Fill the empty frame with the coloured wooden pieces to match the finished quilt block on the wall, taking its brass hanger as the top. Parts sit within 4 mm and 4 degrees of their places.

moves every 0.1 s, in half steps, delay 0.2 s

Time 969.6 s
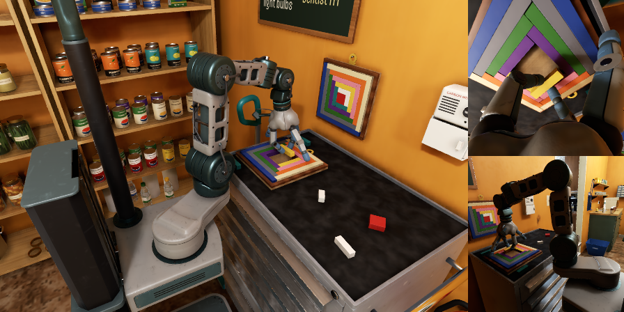C532 R545637481513599503587487547015t500483658i616500645m500517658r385500645e485553433

R501508497509500506500
R499506498
R503504493
hold
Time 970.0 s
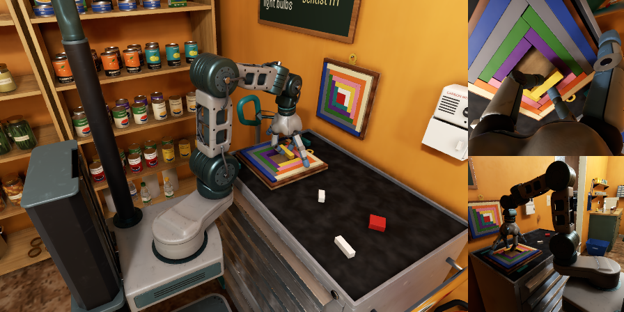C532 R545639481508599512588488546015t500483658i616500645m500517658r385500645e487553430

R502502499
R499512503495500496500
R499520503489500495500
R498518504489500495500
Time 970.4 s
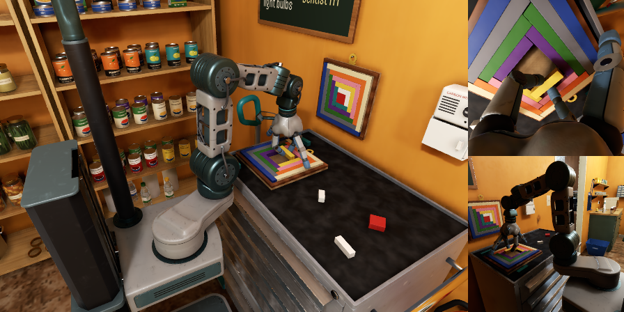C532 R546640480508599511588487546015t500483658i616500645m500517658r385500645e487553430

R498512504494500494500
hold
hold
hold
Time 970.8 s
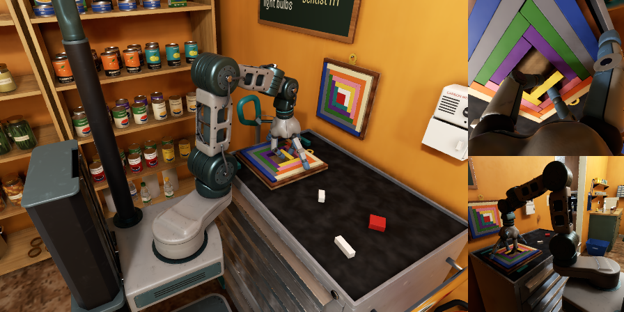C532 R545643481512599506587487547015t500483658i616500645m500517658r385500645e487553432

R500498500t500502499i499500501m500496498
R500496500t500501500i500500501m500499500
R500490500t500499500i500500499m500501500
R500488500499500503500t500497500m500503500
R504490502t500495500m500505500
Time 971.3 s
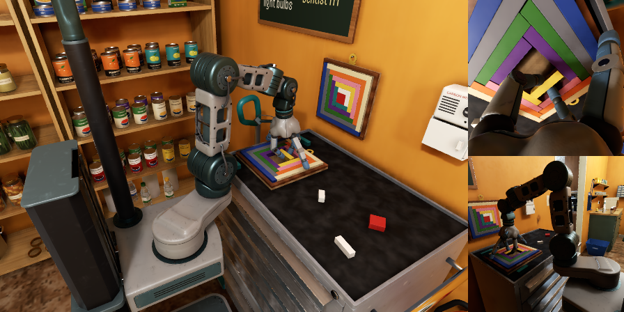C532 R545642481512599506587487547016t500483658i616500645m500517658r385500645e487553432

R511496505t500494500i504500496m500506500r496500497
R518500510t500496500r494500495
R526500514i505500496r493500494
R530500516i505500496m500502500
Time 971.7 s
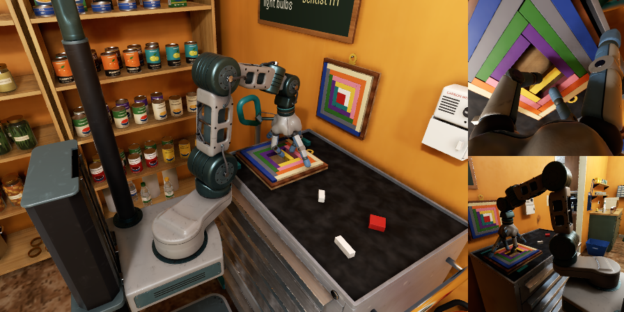C532 R547641482510599506588488547026t500477658i618500644m500522658r383500644e488553433

R528502513r497500497
R517502508
Rr499500499
Ri501500499m500502500
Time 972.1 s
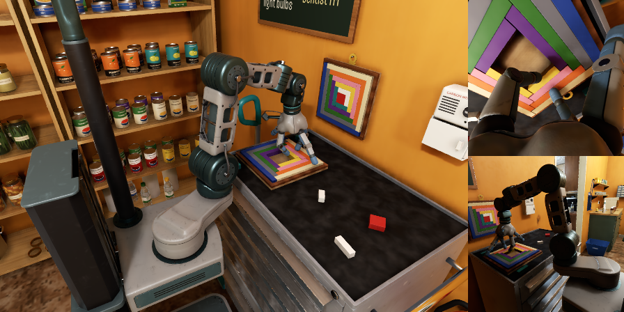C532 R552641484510599506588488547028t500475658i623500639m500522657r377500639e493554436

Rt500502499m500501500
R500500500
R496500498t500503499
R493496497
R499484506t500503499
R509474521498498501500t500501500
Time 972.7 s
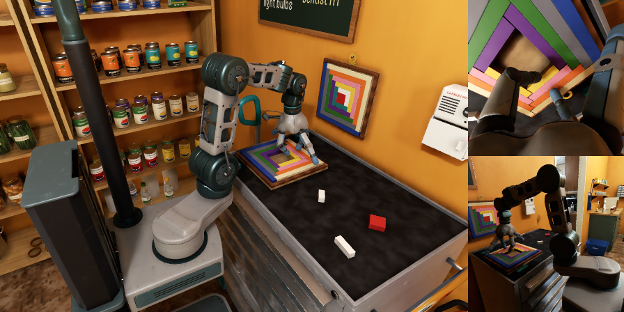C532 R552641484510599506587488547028t500476657i624500638m500523657r376500638e493554436

R530476557498496504500t500499500
R552484593498496504500
R562502612496494505500
R558516610498494504500
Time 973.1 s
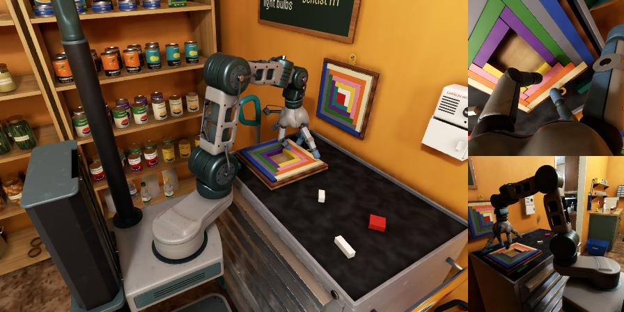C532 R556636492509599505587490549027t500477657i624500638m500523657r376500638e500558444

R545524583499496503500
R530526552
R515516523
hold
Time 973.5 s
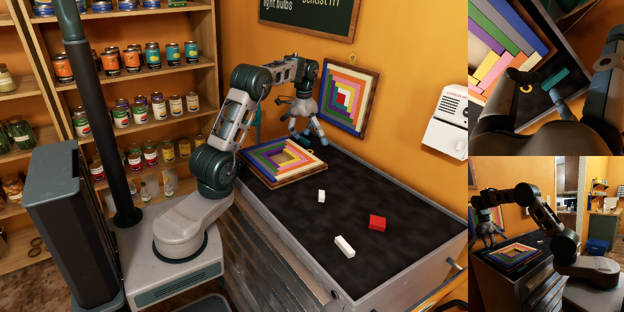C532 R567639512505600503585494552028t500477657i624500638m500523657r376500638e514571459

R500500500
hold
R500502500t500504500m500496500
R500512500
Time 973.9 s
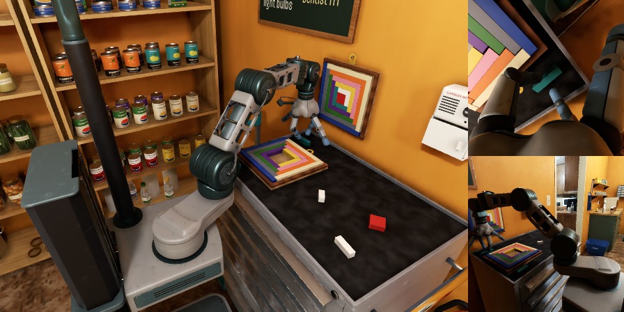C532 R568641514506600503585493551028t500477657i624500638m500523657r376500638e514571460

R502522499t500504500m500496500
R503522501t500504500m500495500
R503516501t500504500
R500510500t500501500m500499500
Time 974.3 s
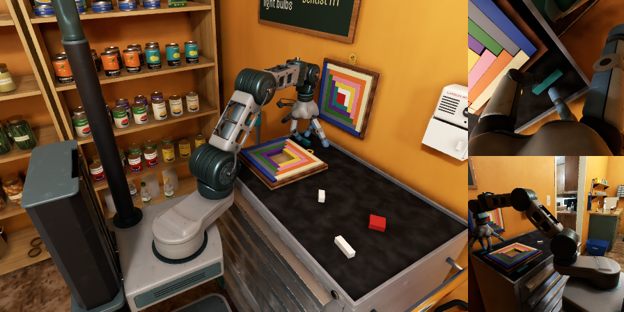C532 R568644514506600503585493552020t500481657i624500638m500520657r376500638e515572460

Rt500501499i498500501m500497498r502500502
Rt500502499i497500503m500496498r503500503
Ri496500504r503500503
Ri494500505m500497499r505500504
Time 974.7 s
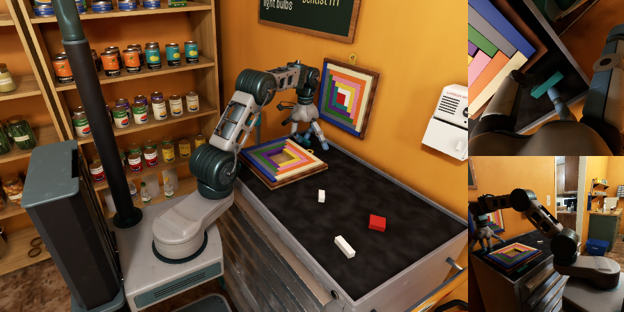C532 R568645514506600504585493551016t500483657i623500639m500517657r377500639e515572460

Ri497500503r506500505
hold
Ri499500501
R500496500i500500499
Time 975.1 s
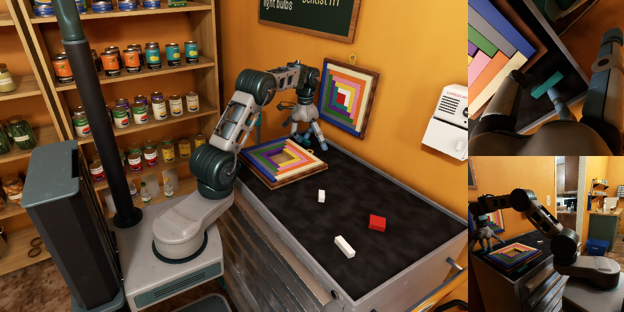C532 R568645514506600504585493552015t500483657i618500643m500517657r382500643e515572460

R500478500
R499462498500496500500i500500499
R491456487502484499500i497500502
R481462474503468501500i499500502
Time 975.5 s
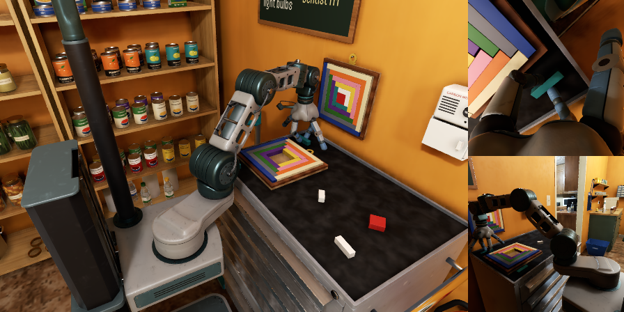C532 R568644514506600504585493552015t500483657i618500643m500517657r385500645e515572460

R466474455503444501500
R454486442504424502500i499500501
R450494435505414504500i499500500e468458433
R450498435505412504500i501500499
